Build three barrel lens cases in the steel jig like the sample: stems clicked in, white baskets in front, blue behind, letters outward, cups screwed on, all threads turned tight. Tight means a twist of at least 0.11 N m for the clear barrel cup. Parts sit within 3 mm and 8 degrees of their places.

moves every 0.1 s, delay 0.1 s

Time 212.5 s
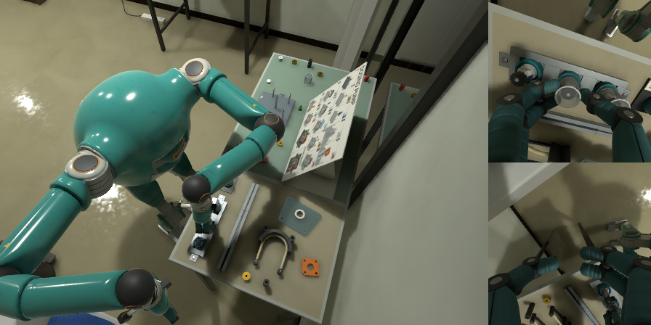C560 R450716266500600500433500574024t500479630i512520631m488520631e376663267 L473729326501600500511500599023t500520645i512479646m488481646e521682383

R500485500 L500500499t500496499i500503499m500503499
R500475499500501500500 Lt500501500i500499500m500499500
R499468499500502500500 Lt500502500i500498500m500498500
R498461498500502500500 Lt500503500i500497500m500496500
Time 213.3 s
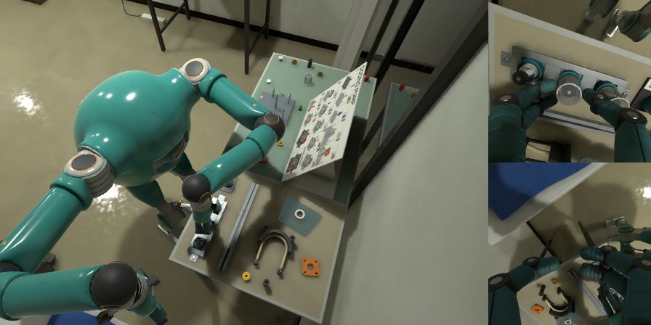C560 R448690263500600500436500577024t500479630i512520631m488520631e379659267 L473726326501600500511500599040t500529646i512471646m488473647e521680383

R490497484500501500500 L518481521501496500500e516475521
R493504488 L528486532500493500500e526482535
R496505494 L535492540500490500500
R499503497 L539495544500488500500
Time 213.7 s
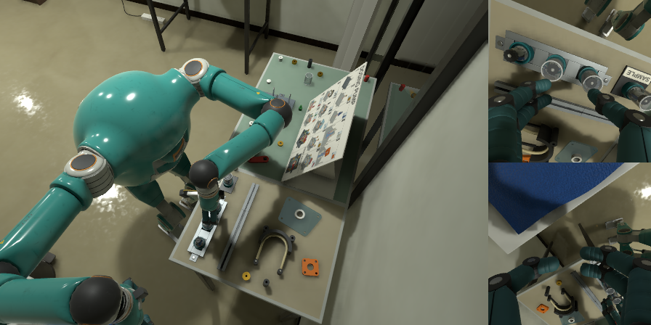C560 R445689258500600500438500578024t500479630i512520631m488520631e377659268 L482719337501600500503500600048t500533645i512468646m488468647e531673397

R500502499 L539498545501487500500
L540499545501486500500
L539500544501485500500
L538500544501483500500e513496559
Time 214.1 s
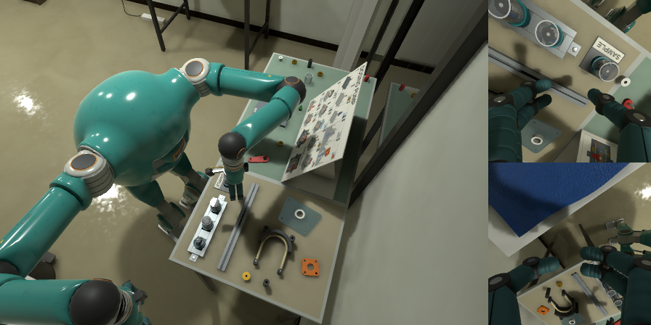C560 R445689257500600500438500578024t500479630i512520631m488520631e377659268 L499718357501600500483500598048t500533645i512468646m488468647e541674422

L537500543501482500500
L536500543501482500500
L535500544500482500500
L534500545500481500500
